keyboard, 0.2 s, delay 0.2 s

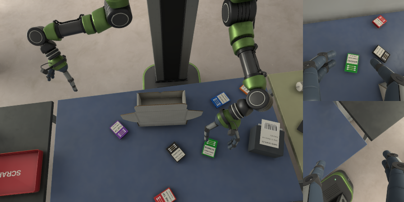R -497 872 460, -19 91 -37, -89 0 45, 126, tips 0 -75 146, 12 74 147, -12 74 147. L 204 873 168, -20 81 -55, -96 -7 26, 78, tips 0 47 146, 12 -47 147, -12 -47 147. Base. Camera 1016, -7 92 37, 100 8 0

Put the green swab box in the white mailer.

L> a2 f19 w3 k1 e3 l3 x4 thumb 0 10 1 index 0 -6 0 middle 0 -6 0
